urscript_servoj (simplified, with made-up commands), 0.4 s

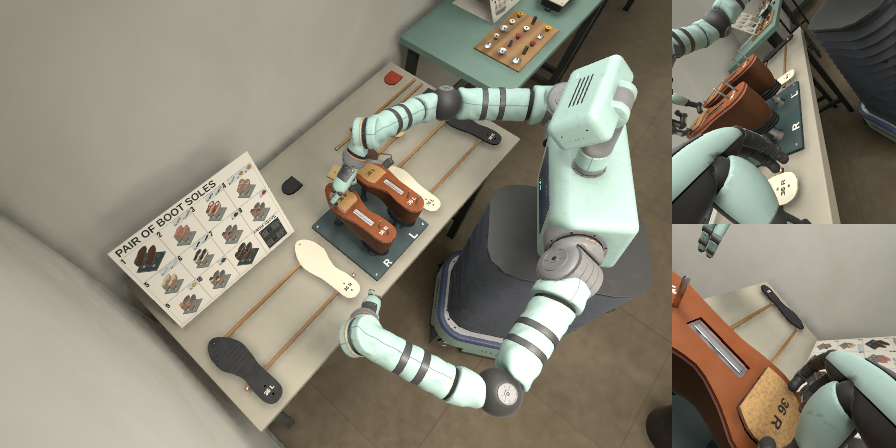R joints 95 20 -49 61 97 -83 18, 631 82 175, 0 -2 -100, 50 87 -1, 33, tips 13 8 92, 13 70 92, 6 38 53. L joints 49 79 -23 85 152 -108 -39, 499 377 135, 0 0 -100, 0 100 0, 63, tips 13 -1 105, 18 -77 105, 3 -77 105. Torso joints 159. Base. Camera 513 680 1158, 11 -46 -88, -98 -22 -1
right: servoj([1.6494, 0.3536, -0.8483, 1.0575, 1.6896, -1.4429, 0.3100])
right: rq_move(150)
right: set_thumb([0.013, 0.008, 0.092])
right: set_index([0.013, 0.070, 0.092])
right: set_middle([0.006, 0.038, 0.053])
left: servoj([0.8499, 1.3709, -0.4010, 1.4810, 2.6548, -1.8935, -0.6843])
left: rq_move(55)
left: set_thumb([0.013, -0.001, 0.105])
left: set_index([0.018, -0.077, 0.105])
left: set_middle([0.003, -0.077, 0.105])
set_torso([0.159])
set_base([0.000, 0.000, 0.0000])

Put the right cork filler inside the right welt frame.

right: servoj([1.6500, 0.3520, -0.8476, 1.0526, 1.6897, -1.4422, 0.3065])
right: rq_move(160)
right: set_thumb([0.013, 0.009, 0.092])
right: set_index([0.013, 0.069, 0.092])
right: set_middle([0.006, 0.037, 0.053])
left: rq_move(54)
left: set_thumb([0.013, -0.001, 0.104])
set_base([0.000, 0.000, 0.0004])
